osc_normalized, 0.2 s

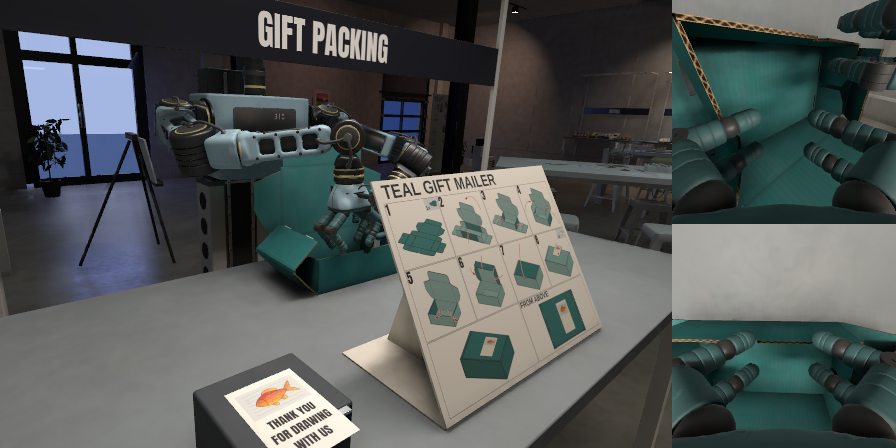R 566 -63 82, 6 4 -100, -2 -100 -4, 48, tips 19 -32 116, 19 32 116, -19 32 116, -19 -33 117. L 494 39 80, -1 -69 -73, -1 -73 69, 38, tips 19 27 112, 19 -27 111, -19 -28 112, -19 27 111. Base. Camera 1175 -595 349, -75 61 -26, 62 78 3

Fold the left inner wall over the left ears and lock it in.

[-0.104, -0.189, 0.151, 0.268, 0.023, -0.003, 0.59, 0.000, 0.075, -0.020, 0.000, -0.111, -0.039, 0.000, -0.112, -0.033, 0.000, 0.108, -0.035, 0.000, 0.000, 0.000, 0.000, 0.000, 0.000, 0.23, 0.000, 0.000, 0.000, 0.000, 0.000, 0.000, 0.000, 0.000, 0.000, 0.000, 0.000, 0.000, 0.000, 0.000, 0.000]
